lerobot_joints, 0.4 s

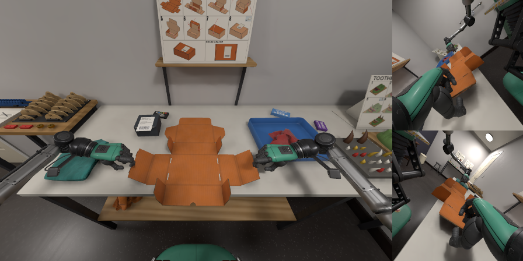R joints 11 47 -4 92 108 -88 -84, 400 -253 65, 0 40 -91, 0 91 40, 20, tips 16 22 106, 17 71 107, 7 44 74, -10 40 66, -21 39 60. L joints 16 57 -16 88 119 -82 -91, 407 273 63, 1 -40 -91, 1 91 -40, 20, tips 17 -23 106, 17 -71 108, 6 -43 74, -10 -41 66, -21 -39 59. Torso joints 276. Base. Head 0 38. Camera 126 0 535, 73 0 -69, 0 -100 0
{"right_j1.pos": 10.8, "right_j2.pos": 46.8, "right_j3.pos": -4.3, "right_j4.pos": 92.3, "right_j5.pos": 107.6, "right_j6.pos": -87.7, "right_j7.pos": -84.3, "right_grip.pos": 21, "right_thumb_x.pos": 16.4, "right_thumb_y.pos": 22.3, "right_thumb_z.pos": 106.4, "right_index_x.pos": 16.7, "right_index_y.pos": 71.2, "right_index_z.pos": 107.4, "right_middle_x.pos": 6.6, "right_middle_y.pos": 43.7, "right_middle_z.pos": 73.6, "right_ring_x.pos": -9.6, "right_ring_y.pos": 40.4, "right_ring_z.pos": 65.9, "right_little_x.pos": -20.9, "right_little_y.pos": 39.4, "right_little_z.pos": 59.6, "left_j1.pos": 15.9, "left_j2.pos": 57.1, "left_j3.pos": -16.2, "left_j4.pos": 87.8, "left_j5.pos": 118.9, "left_j6.pos": -82.1, "left_j7.pos": -90.9, "left_grip.pos": 21, "left_thumb_x.pos": 16.7, "left_thumb_y.pos": -22.7, "left_thumb_z.pos": 106.4, "left_index_x.pos": 16.8, "left_index_y.pos": -71.4, "left_index_z.pos": 107.6, "left_middle_x.pos": 6.5, "left_middle_y.pos": -43.4, "left_middle_z.pos": 73.9, "left_ring_x.pos": -9.5, "left_ring_y.pos": -40.5, "left_ring_z.pos": 66.1, "left_little_x.pos": -21.1, "left_little_y.pos": -39.5, "left_little_z.pos": 59.2, "t1.pos": 276.3, "forward.pos": 0.0, "left.pos": 0.0, "turn_left.pos": 0.0, "pan.pos": 0.0, "tilt.pos": 38.2}

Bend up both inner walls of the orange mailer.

{"right_j1.pos": 10.4, "right_j2.pos": 44.6, "right_j3.pos": -6.5, "right_j4.pos": 90.8, "right_j5.pos": 105.4, "right_j6.pos": -86.1, "right_j7.pos": -86.1, "right_grip.pos": 12, "right_thumb_x.pos": 17.4, "right_thumb_y.pos": 27.3, "right_thumb_z.pos": 106.4, "right_index_x.pos": 18.1, "right_index_y.pos": 63.6, "right_index_z.pos": 107.4, "right_middle_x.pos": 6.7, "right_middle_y.pos": 43.7, "right_middle_z.pos": 73.7, "right_ring_x.pos": -9.7, "right_ring_y.pos": 40.5, "right_ring_z.pos": 65.4, "right_little_x.pos": -21.6, "right_little_y.pos": 39.4, "right_little_z.pos": 59.8, "left_j1.pos": 15.3, "left_j2.pos": 54.6, "left_j3.pos": -17.9, "left_j4.pos": 86.6, "left_j5.pos": 116.9, "left_j6.pos": -80.7, "left_j7.pos": -92.3, "left_grip.pos": 12, "left_thumb_x.pos": 17.7, "left_thumb_y.pos": -27.7, "left_thumb_z.pos": 106.4, "left_index_x.pos": 17.0, "left_index_y.pos": -63.8, "left_index_z.pos": 107.6, "left_middle_x.pos": 6.5, "left_middle_y.pos": -43.4, "left_middle_z.pos": 73.3, "left_ring_x.pos": -9.5, "left_ring_y.pos": -40.7, "left_ring_z.pos": 66.0, "left_little_x.pos": -20.9, "left_little_y.pos": -39.5, "left_little_z.pos": 59.3, "t1.pos": 276.3, "forward.pos": 0.0, "left.pos": 0.0, "turn_left.pos": 0.0, "pan.pos": 0.0, "tilt.pos": 38.1}
